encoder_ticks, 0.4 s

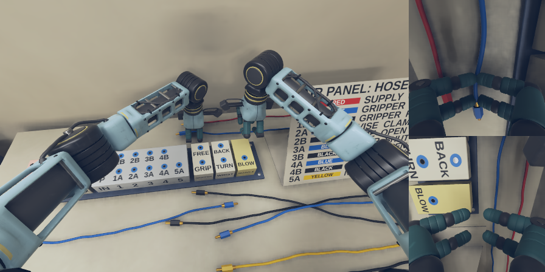R joints 54 25 -53 87 55 -104 41, 514 -133 91, 0 0 -100, 100 10 0, 16, tips 19 -16 109, 19 16 109, -19 16 109, -19 -16 109. L joints 61 3 -68 50 55 -85 45, 554 35 5, 0 0 -100, -100 -4 0, 0, tips 19 6 108, 19 -8 108, -19 -9 108, -19 8 109. Torso joints 706. Base. Head 0 54. Camera 128 0 596, 58 0 -81, 0 -100 0
2658,2334,1440,3032,2676,865,2510,16,19,-16,109,19,16,109,-19,16,109,-19,-16,109,2737,2079,1277,2616,2671,1076,2561,0,19,6,108,19,-8,108,-19,-9,108,-19,8,109,706,0,0,2048,2048,2667

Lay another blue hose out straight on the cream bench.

2658,2335,1440,3032,2676,865,2510,15,19,-16,109,19,16,109,-19,17,109,-19,-16,109,2740,2078,1279,2616,2673,1071,2562,0,19,-1,102,19,3,99,-19,3,99,-19,-4,99,706,0,0,2048,2048,2666
